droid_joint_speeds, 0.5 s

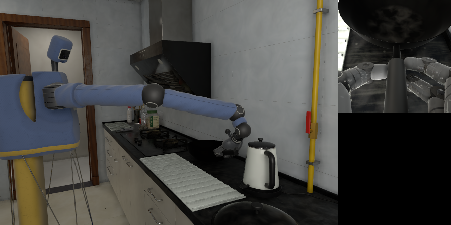R joints 94 40 -126 34 -64 75 100, 955 -548 82, 7 72 -69, 100 -9 0, 9, tips 0 -18 157, 15 23 160, -15 3 158. Torso joints 661. Base. Camera 189 -1662 496, 36 93 -12, 93 -36 -2

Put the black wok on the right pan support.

[0.00, 0.01, -0.04, -0.04, 0.06, 0.22, 0.03, 1.00, 0.000, 0.000, 0.000, 0.000, 0.000, 0.000, 0.000, 0.001, 0.003, 0.000, 0.000, 0.000, 0.000]
